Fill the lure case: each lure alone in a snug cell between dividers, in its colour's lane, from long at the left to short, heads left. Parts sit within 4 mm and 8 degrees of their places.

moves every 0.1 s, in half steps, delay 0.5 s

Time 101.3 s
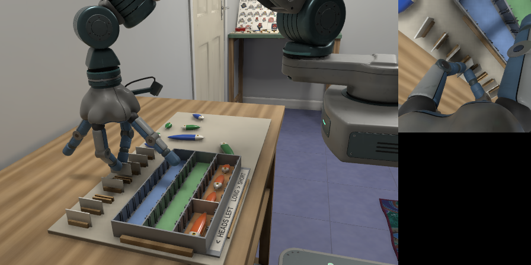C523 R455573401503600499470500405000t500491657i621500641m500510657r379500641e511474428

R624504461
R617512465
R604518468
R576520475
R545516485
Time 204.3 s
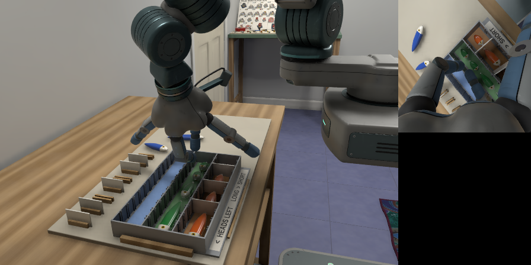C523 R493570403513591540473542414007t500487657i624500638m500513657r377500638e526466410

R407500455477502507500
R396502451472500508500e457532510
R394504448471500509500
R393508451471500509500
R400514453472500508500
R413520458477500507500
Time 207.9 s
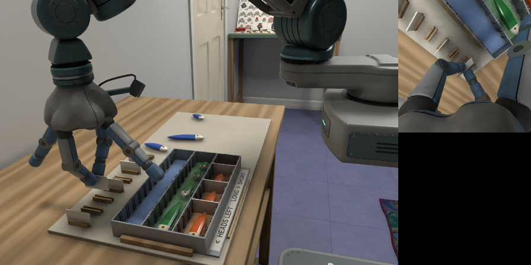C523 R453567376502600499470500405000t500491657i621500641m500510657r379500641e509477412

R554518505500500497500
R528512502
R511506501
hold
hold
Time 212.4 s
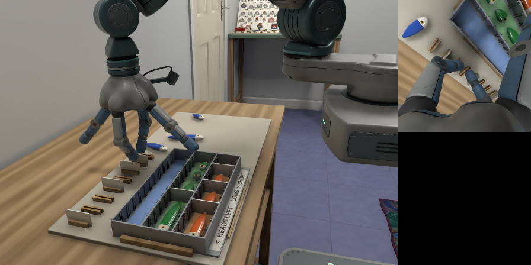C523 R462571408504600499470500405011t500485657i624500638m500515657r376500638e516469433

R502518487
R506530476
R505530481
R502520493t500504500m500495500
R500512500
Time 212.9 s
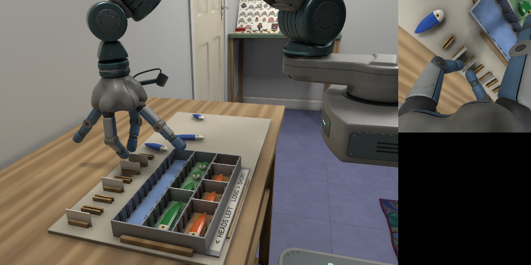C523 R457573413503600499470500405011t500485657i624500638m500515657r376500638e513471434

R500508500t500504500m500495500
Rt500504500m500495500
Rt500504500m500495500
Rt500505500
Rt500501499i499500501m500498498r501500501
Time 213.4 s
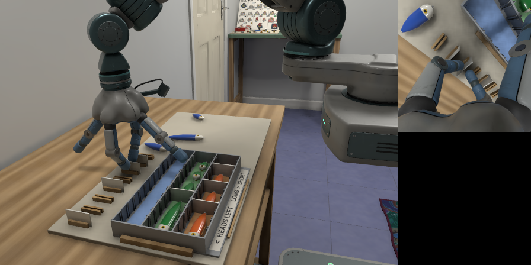C523 R458578410503600499470500405010t500486657i624500638m500515657r376500638e512473432

Ri498500502r502500502
R500494500
R500478500i498500502r502500502
R503460500
R504448499
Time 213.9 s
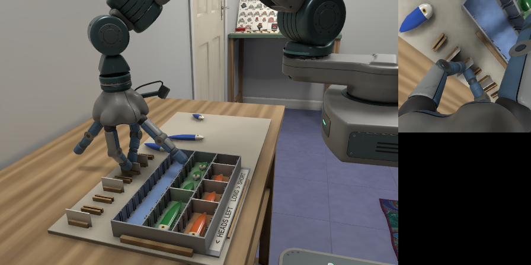C523 R458579410503600499469500405000t500491658i624500638m500509658r376500638e511473432

R519452492
R543468482
R572486471
R597496460e558466498
R609506453e561468495
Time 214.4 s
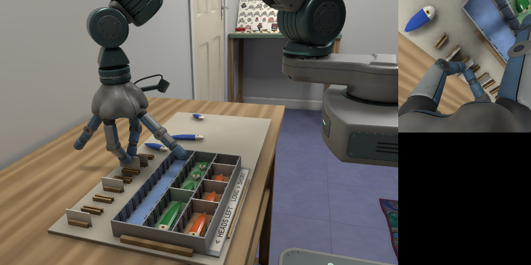C523 R458574410503600499469500405000t500491657i622500640m500509657r378500640e513471432

R609514455e555476493
R590518464e540484492
R560518475e525488492
R532514486
R512508493
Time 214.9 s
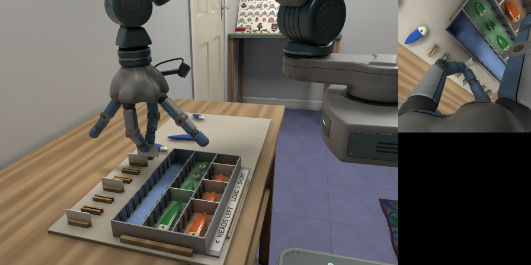C523 R469567405503600499469500405000t500491657i621500641m500509657r379500641e524462433

R504502499
hold
R500502500
hold
hold
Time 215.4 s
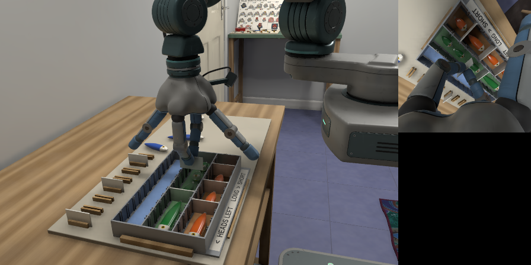C523 R492570396502600499469500405000t500491657i621500641m500509657r379500641e533458430

R500504503
R500508503
R500512503
R500512500
R500516500
R500522500
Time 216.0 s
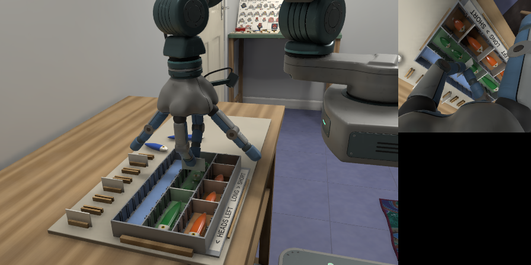C523 R493570395503600499469500405000t500491657i621500641m500509657r379500641e533458430

R500526500
R500528500
R500522500
R500514500m500499500
R500508500
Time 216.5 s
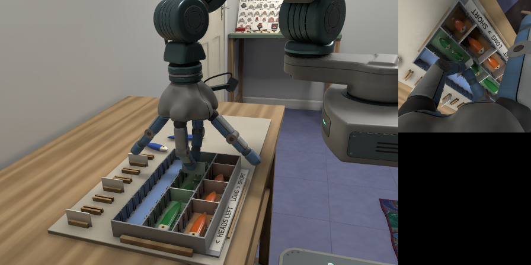C523 R493573396503600499469500405000t500491657i621500641m500509657r379500641e532459429

R500504500t500499500m500501500
Rt500496500m500503500
Rt500495500m500505499
Rm500504500
Ri501500499m500503500r498500499
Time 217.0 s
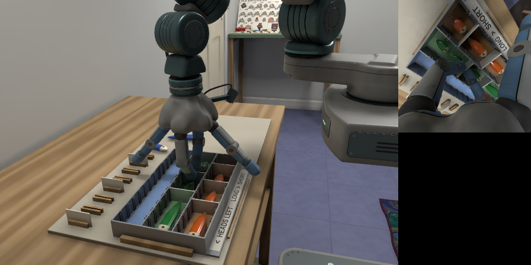C523 R493578396503600499469500405000t500491657i621500641m500510657r379500641e530461428

Rt500499500i502500498r498500498
Rm500501500
Ri502500498r498500498
hold
hold
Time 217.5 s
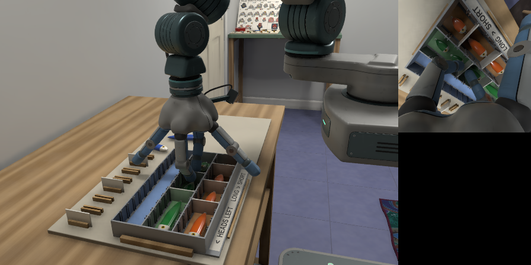C523 R493578396503600499469500405010t500486657i621500641m500514657r379500641e530462427

R500488500
R498472501
R491464508
R477466519
R453478537
R431492555
R415502569
R407506576
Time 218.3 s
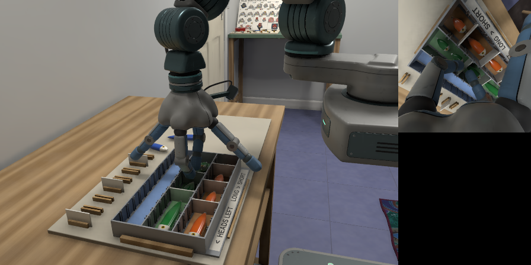C523 R492576396503600499469500405011t500485657i624500638m500515657r376500638e531460429

R410510573
R419514563
R442516546
R464516528
R483510511
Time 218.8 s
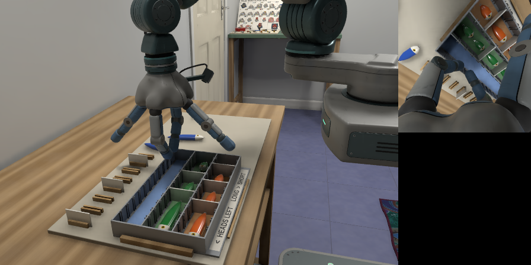C523 R479570407503600499470500405011t500485657i624500638m500515657r376500638e527461435

R494504502
hold
hold
R504518489
R508530478
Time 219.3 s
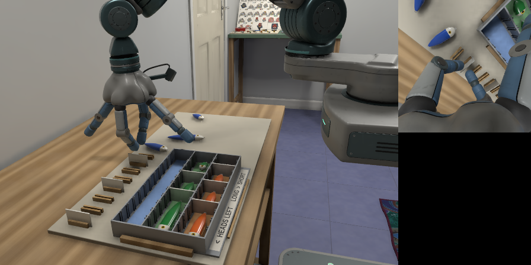C523 R461573421504600499470500405011t500485657i624500638m500515657r376500638e516469440

R505530481
R501520492t500504500m500495500
R500512500
R501508502t500504500
R500504500t500504500m500495500
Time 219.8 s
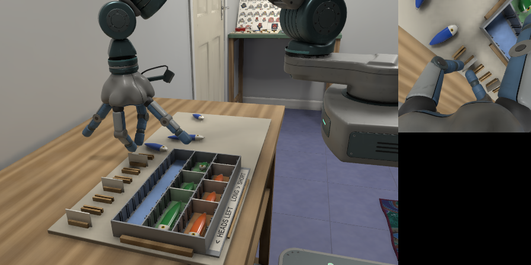C523 R460574421503600499469500405011t500485657i624500638m500515657r376500638e515469439

Rt500504500m500495500
Rt500505500
Rt500501499i499500501m500498498r501500501
Ri498500502r502500502
R500494500
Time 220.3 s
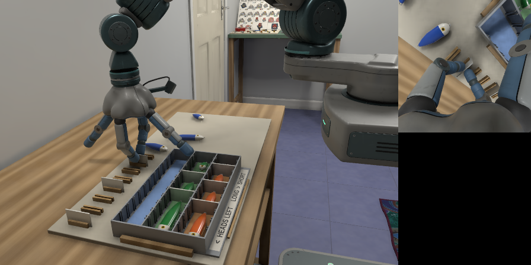C523 R461579419503600499469500405004t500488657i624500638m500511657r376500638e514471437

R500478500i498500502r502500502
R503460500
R504448499
R518452493
R542470485
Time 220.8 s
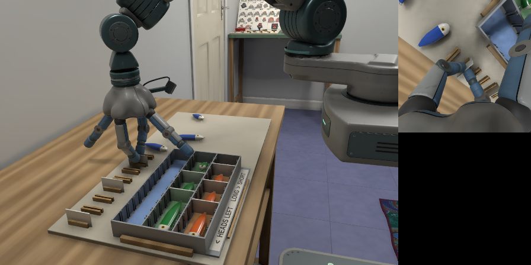C523 R461579419503600499469500405000t500491658i623500639m500509658r377500639e514471437

R573486475
R600496463
R611506458e565468500
R611514461
R592518470
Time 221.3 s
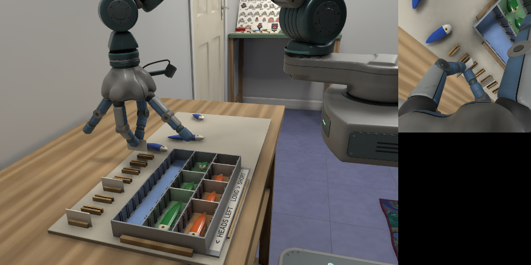C523 R462568418503600499469500405000t500491657i621500641m500509657r379500641e518466438

R563518478
R534514487
hold
hold
R500502500
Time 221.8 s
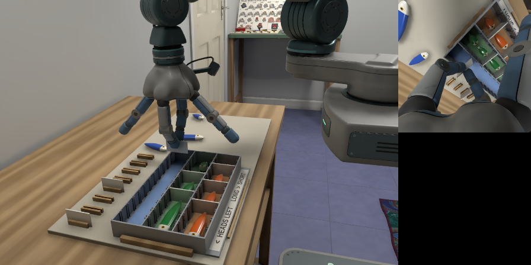C523 R487568409502600499469500405000t500491657i621500641m500509657r379500641e534457438

hold
R500502500
hold
hold
R501506502
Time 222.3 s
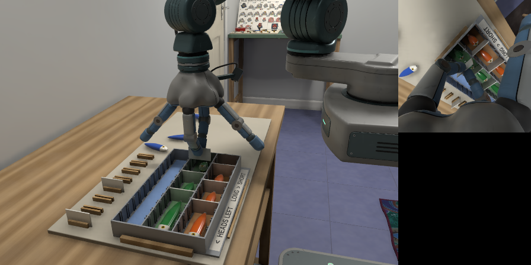C523 R496570406503600499469500405000t500491657i621500641m500509657r379500641e537456437

R501508502
R501510502
R500512500
R500516500
R500522500
R501526502
R501528502
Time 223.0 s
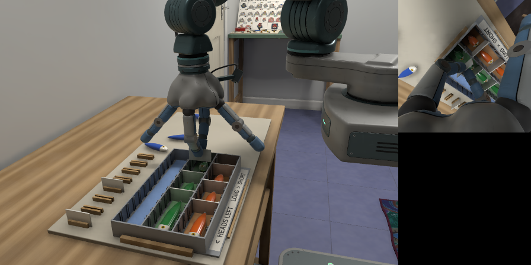C523 R496571406503600499469500405000t500491657i621500641m500509657r379500641e537456437

R500522500
R500516500m500499500
Rt500501500
Rt500499500m500501500
Rt500496500m500503500
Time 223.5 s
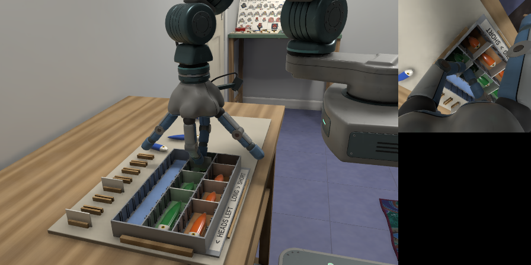C523 R496576406503600499469500405000t500491657i621500641m500509657r379500641e534458435

Rt500495500m500505500
hold
Ri501500499r499500499
Rt500499500i502500498r498500498
Rt500499500m500501500
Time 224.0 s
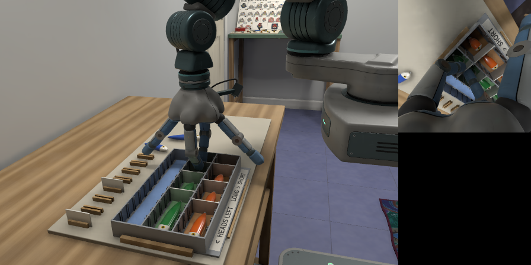C523 R496578406503600499469500405001t500490657i621500641m500510658r379500641e533459434

Ri502500498r498500498
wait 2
R500486500
R500470503t500494500m500506500
R497462518t500490500m500510500
R492464541501496502500
R487478574501492502500
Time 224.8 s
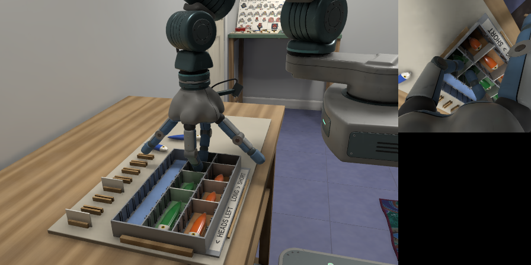C523 R496578406503600499469500405012t500485657i624500639m500515658r376500639e533459434

R481494605501488502500
R478508626500486503500
R477516631500484503500
R479526627501486502500
R479532615501488502500
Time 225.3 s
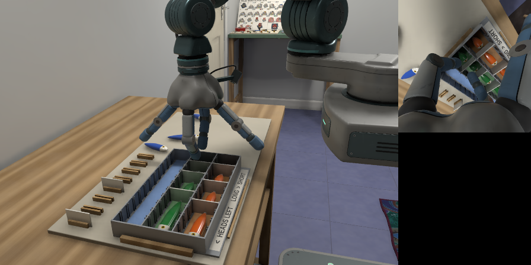C523 R495571410502600499471500404028t500476657i624500638m500523658r376500638e537456439

R484532584501490502500
R490524553501494502500
R495514525
R496506508501500502500
R500502500
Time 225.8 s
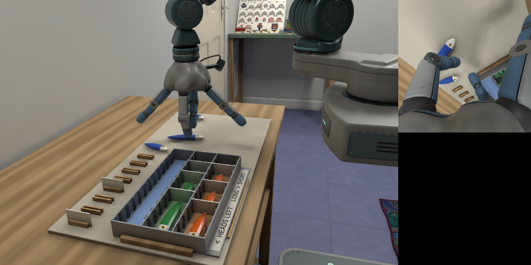C523 R490572441501600499483500402031t500475657i624500638m500525658r376500638e538456454

hold
hold
R505514488
R509526479
R507526481
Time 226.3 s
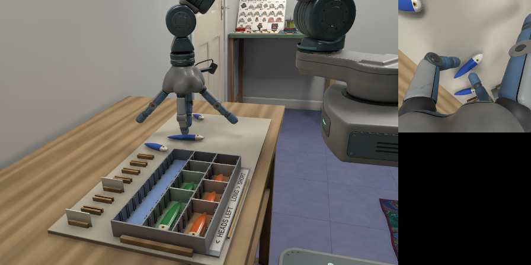C523 R487577455500600500488500401031t500475657i624500638m500525658r376500638e535459460

R502520493t500505500m500495500
R500512500
R500508500t500505500m500495500
Rt500505500m500495500
Rt500505500m500495500
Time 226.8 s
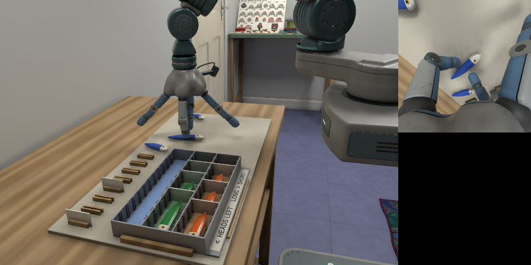C523 R488580452500600500488500401031t500475657i624500638m500525658r376500638e534460458

Rt500505500m500494500
Rt500501499i499500500m500497498r501500501
R500504500i498500501r502500502
Ri497500503
Rr502500502
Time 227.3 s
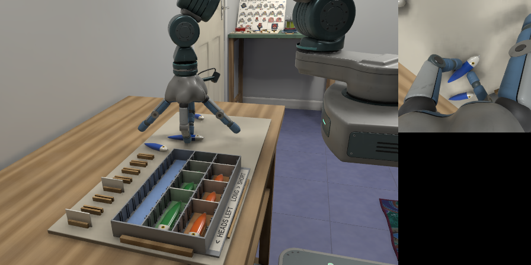C523 R489582451500600500488500401020t500481657i624500638m500520658r376500638e532461458

R500494500i497500503m500498499
R500480500
R500468506500506500500
R498462513500516500500
R495472525500536500500
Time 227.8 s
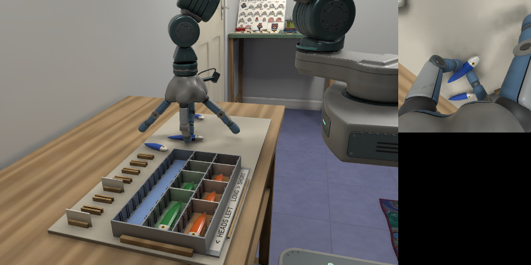C523 R489582451500600500488500401018t500482657i622500639m500519657r377500640e532461458

R494488539500556500500e514498522
R493498550500572500500
R492502556500582500500
R489502559500586500500
R491504560500586500500
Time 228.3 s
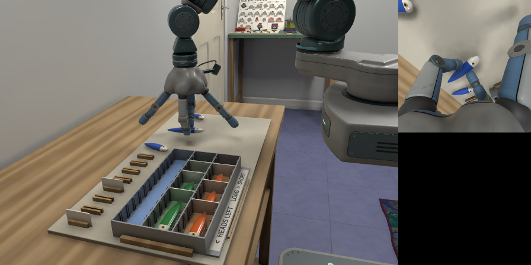C523 R489577452500600500484500401018t500481657i619500642m500519657r379500641e536458459

R492502562500584500500
R492502559500584500500
R491502557500586500500
R489502559500586500500
R491502560500586500500
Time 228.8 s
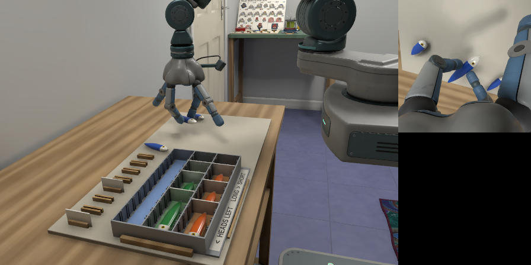C523 R486574465500600500426500433018t500481657i619500642m500519657r379500641e537458465

R491502560501586502500
R492502559501586502500
R491502557500586500500
R491506555500580500500
R492514549500568500500
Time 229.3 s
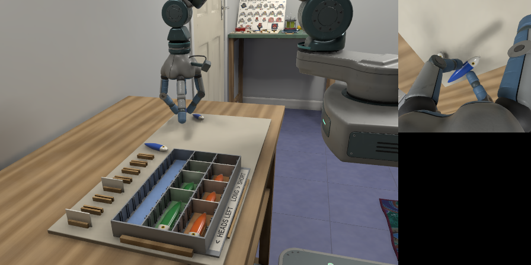C523 R484574481500600500400500505018t500481657i619500642m500519657r379500641e535460471

R496522535500550500500
R497530518501530502500
R499530508501514502500e493516511
R500526503
R500518503
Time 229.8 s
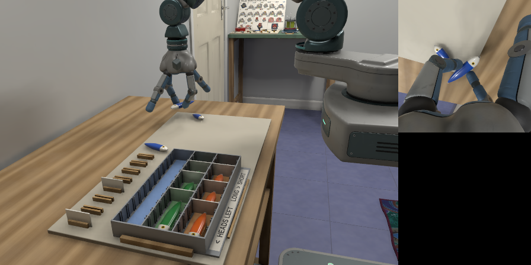C523 R482575497500600500433500574018t500481657i619500642m500519657r379500641e532462478

R499512498
R499506498500500500500m500499500
Rt500501500m500501500
Rt500498500m500502500
Rt500495500m500504500
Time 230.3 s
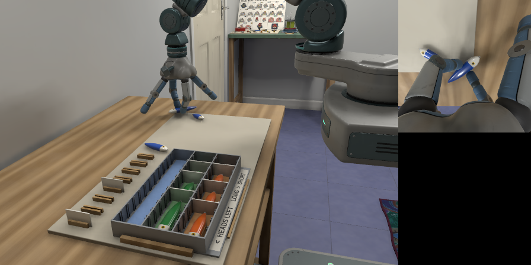C523 R481581502500600500455500589018t500481657i619500642m500519657r379500641e529467482

Rt500493500i501500499m500505500r499500499
Rt500495500i503500497r498500498
Rt500498500i504500497
hold
Ri502500498r499500499
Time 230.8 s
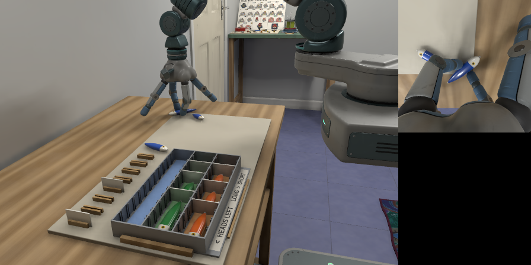C523 R481582502500600500454500589020t500481658i619500642m500520658r379500641e528467482

Ri501500499
hold
hold
R500490500
R500476500t500495500m500506500
R501472502500496500500t500483500m500518500
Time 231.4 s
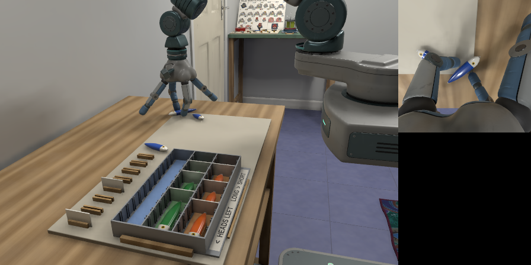C523 R481582502500600500454500589031t500475658i624500639m500525658r376500639e528467482

R503476500500488500500t500472500m500528500
R501488502500478500500t500467500m500534500
R503498503498470501500
R503502503498464501500m500514499
R503502503498460501500
R503502503498460501500
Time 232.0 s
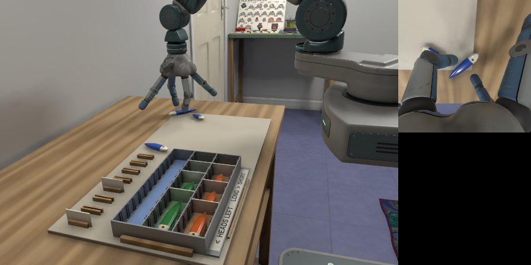C523 R481577502500600500452500588052t500464658i624500638m500535658r376500639e530465481

R504502505498460501500
R504502505498458501500
R503502503498458501500
R503502503497460500500
R503502503497460500500
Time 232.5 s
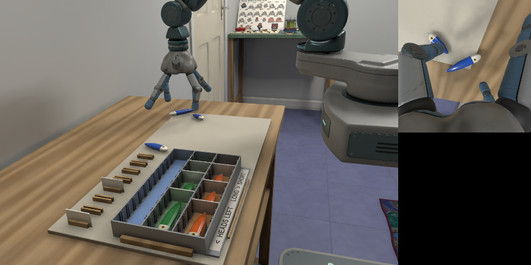C523 R481576502499600499431500572109t500436658i624500638m500564658r376500639e532464482

R503502503498460501500
R504502505498460501500
R504502505497460500500
R503502503497460500500
R503502503497460500500
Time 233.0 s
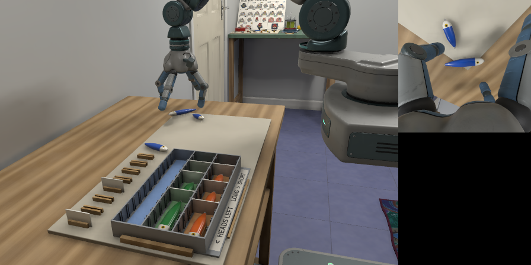C523 R482576504499600496407500537110t500436658i624500638m500564657r376500639e534465484

R503502503497458500500
R503504503497458500500
R503502503497460500500
R503504503497464500500
R503506503500468500500
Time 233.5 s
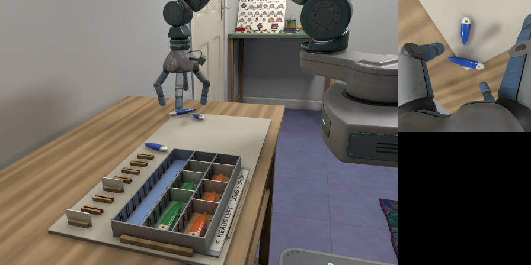C523 R483576504500600494400500501110t500436658i624500638m500564657r376500639e534466486

R503508503500476500500
R501506502500486500500
R500506500500494500500
R500504500500498500500
R500502500500498500500
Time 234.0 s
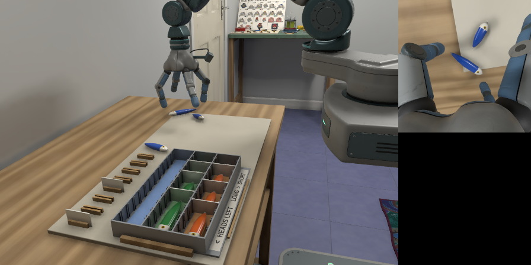C523 R484576505503600492406500465110t500436658i624500638m500564657r376500639e534468487

hold
hold
hold
R492518491
R487532482
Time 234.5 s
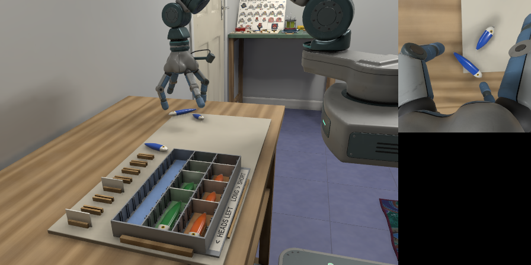C523 R484577506504600493410500456110t500436658i624500638m500564657r376500639e534469488

R489532483
R495522494t500505500m500495500
R500512500
R500508500m500495500
Rt500500499m500499500
Rt500501500m500498500
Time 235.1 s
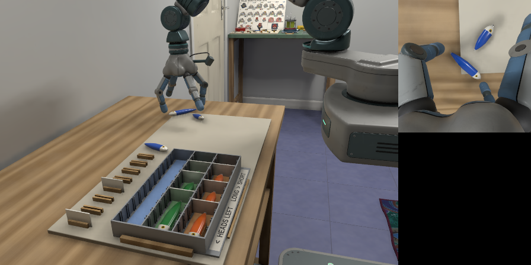C523 R483580504504600493411500455110t500436658i624500638m500564657r376500639e531470487

Ri499500501r501500501
Rt500502500
hold
Ri499500501r501500501
Rm500498500
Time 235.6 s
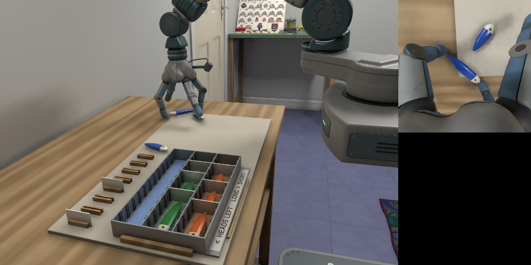C523 R482583503504600493411500455101t500440657i624500638m500560657r376500639e530472487

R500492500
R500478500
R502460493e523480493
R506444479499498498500
R512442456500492500500
R516456423500486500500
R519476395499480498500
